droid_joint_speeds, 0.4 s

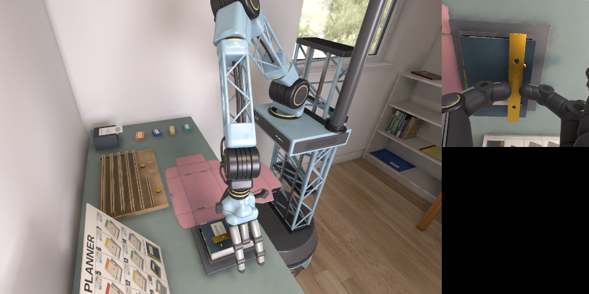R joints -16 43 37 110 -39 40 -14, 498 440 80, -1 0 -100, -2 100 0, 10, tips 0 -18 157, 30 110 168, 0 15 160, -30 110 168. Torso joints 505. Base. Camera 728 865 717, -31 -78 -55, -94 35 3

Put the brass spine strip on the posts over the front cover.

[-0.03, 0.06, -0.01, -0.10, 0.00, 0.04, -0.02, 1.00, 0.000, 0.003, -0.001, 0.000, 0.000, 0.000, 0.000, 0.000, 0.000, 0.000, 0.000, 0.000, 0.000, 0.000, 0.000, 0.000]
